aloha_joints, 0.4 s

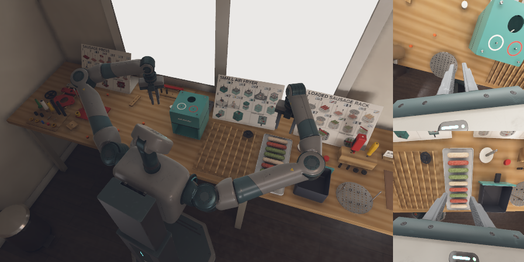R joints 111 53 -92 86 -78 105 -145, 624 -399 319, 0 0 -100, 0 -100 0, 62. L joints 125 56 -102 117 114 -96 93, 489 305 318, 0 0 -100, 55 -83 0, 21. Torso joints 665. Base. Camera -364 -474 1446, 53 32 -78, 48 -88 -4
[2.182, 0.979, -1.787, 2.038, 1.998, -1.684, 1.631, 0.16, 1.941, 0.919, -1.608, 1.508, -1.360, 1.837, -2.529, 0.49, 0.665, 0.000, 0.000, 0.000]

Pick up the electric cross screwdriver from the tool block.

[2.180, 0.980, -1.788, 2.035, 1.995, -1.683, 1.627, 0.16, 1.940, 0.915, -1.609, 1.504, -1.361, 1.837, -2.529, 0.49, 0.665, -0.006, -0.107, 0.223]
